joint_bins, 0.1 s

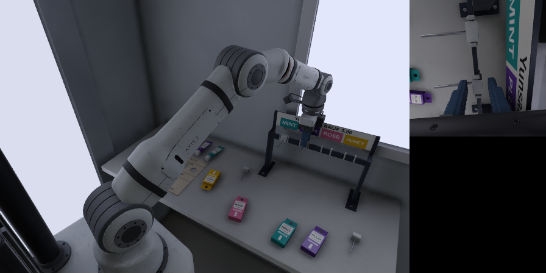R joints 8 52 65 0 64 -108, 738 -95 1027, 0 -1 -100, 98 18 -1, 30. Torso joints 593. Base. Camera -60 -382 1594, 58 58 -57, 69 -72 -4

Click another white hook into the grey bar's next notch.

128 127 127 128 130 128 70 128 128 128 128
